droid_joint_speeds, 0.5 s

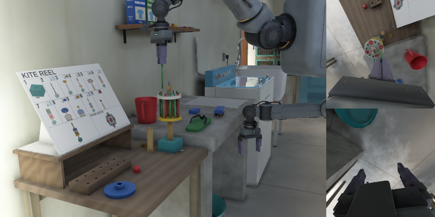R joints 9 -7 -40 76 -2 -88 42, 389 51 598, 0 0 -100, 0 -100 0, 94. L joints 12 135 -17 114 -69 39 34, 317 536 1081, 0 0 -100, 97 25 0, 7. Torso joints 337. Base. Camera -897 925 1147, 93 -30 -21, -31 -95 -3

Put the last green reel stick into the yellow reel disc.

[0.00, 0.00, 0.00, 0.00, 0.00, 0.00, 0.00, 0.00, -0.04, -0.06, 0.03, 0.05, 0.04, -0.08, 0.11, 1.00, 0.000, 0.000, 0.000, 0.000]
